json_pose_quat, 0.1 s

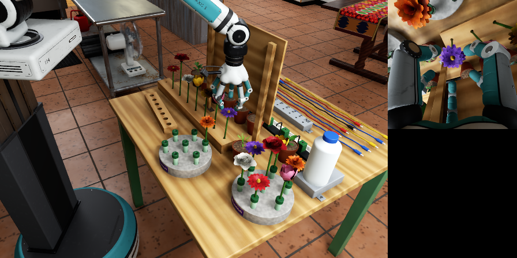R 730 76 1016, 0 0 -100, 66 75 0, 72, tips 0 -44 146, 42 -14 146, 26 36 146, -26 36 146, -42 -14 146. Base. Camera 669 -820 1578, -6 79 -61, 100 8 1
{"arm": {"position": [0.730, 0.076, 1.016], "rotation": [0.002, -0.350, -0.937, 0.002], "gripper": 0.072, "thumb": [0.000, -0.044, 0.146], "index": [0.042, -0.014, 0.146], "middle": [0.026, 0.036, 0.146], "ring": [-0.026, 0.036, 0.146], "little": [-0.042, -0.014, 0.146]}, "base": [0.000, 0.000, 0.000]}

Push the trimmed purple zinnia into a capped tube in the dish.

{"arm": {"position": [0.731, 0.077, 1.007], "rotation": [-0.001, -0.357, -0.934, 0.001]}}
